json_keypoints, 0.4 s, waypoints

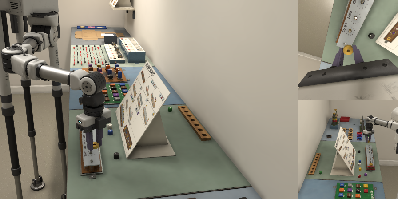R 799 -285 102, -1 1 -100, 14 99 1, 28. Base. Camera 1445 -987 670, -48 79 -39, 84 54 4
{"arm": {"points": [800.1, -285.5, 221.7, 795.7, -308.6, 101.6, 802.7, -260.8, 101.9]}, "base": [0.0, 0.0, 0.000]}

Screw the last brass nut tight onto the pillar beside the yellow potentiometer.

{"arm": {"points": [804.7, -301.5, 222.6, 802.8, -311.5, 102.6, 805.8, -291.7, 102.6]}, "base": [0.1, 0.0, 0.000]}
